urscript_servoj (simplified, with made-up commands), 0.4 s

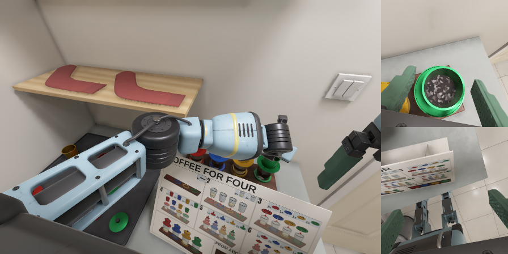R joints 129 50 -77 128 -57 104 -88, 300 -198 414, 0 0 -100, -14 -99 0, 110. L joints 97 -12 -98 58 -125 54 54, 595 -182 171, 56 -30 -77, -48 -88 -1, 73. Torso joints 486. Base. Head 15 40. Camera 136 22 619, 74 20 -64, 26 -97 0
right: servoj([2.2559, 0.8691, -1.3444, 2.2299, -1.0031, 1.8154, -1.5353])
right: rq_move(0)
left: servoj([1.7015, -0.2051, -1.7123, 1.0047, -2.1736, 0.9344, 0.9469])
left: rq_move(87)
set_torso([0.486])
set_base([0.000, 0.000, 0.0000])
set_head([0.2617, 0.6984])

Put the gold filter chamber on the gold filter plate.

right: servoj([2.2546, 0.8684, -1.3454, 2.2293, -1.0043, 1.8151, -1.5357])
left: servoj([1.8490, -0.0330, -1.6704, 1.3634, -2.1002, 1.1670, 1.1336])
left: rq_move(63)
set_head([0.2587, 0.6977])
